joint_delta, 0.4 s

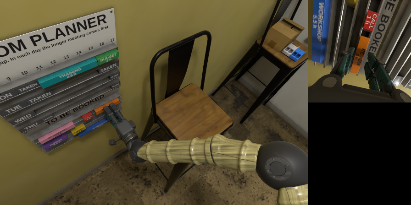R joints 107 10 37 86 -15 55 59, 1015 58 880, 95 33 -1, 0 0 100, 40. Torso joints 537. Base. Camera 574 82 1633, 48 -26 -84, -32 -94 11

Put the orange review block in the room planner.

R491491502471500484504500 B500500500
